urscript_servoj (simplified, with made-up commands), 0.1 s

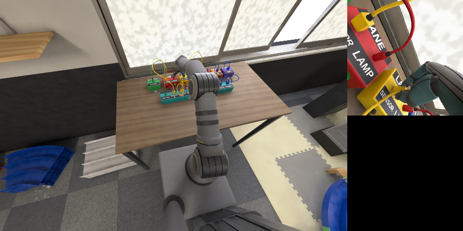R joints 6 47 5 68 -41 29 17, 679 -79 66, 3 -39 -92, 100 3 2, 1, tips 12 30 104, 13 49 105, 6 38 53. Torso joints 468. Base. Camera 6 144 626, 52 -11 -85, -21 -98 0
servoj([0.0996, 0.8207, 0.0926, 1.1923, -0.7104, 0.5079, 0.3029])
rq_move(253)
set_thumb([0.012, 0.030, 0.104])
set_index([0.013, 0.049, 0.105])
set_middle([0.006, 0.038, 0.053])
set_torso([0.468])
set_base([0.000, 0.000, 0.0000])

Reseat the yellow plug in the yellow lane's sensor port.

servoj([0.0916, 0.8282, 0.0756, 1.2133, -0.7211, 0.4836, 0.3255])
rq_move(255)
set_thumb([0.018, 0.064, 0.084])
set_index([0.021, 0.015, 0.083])
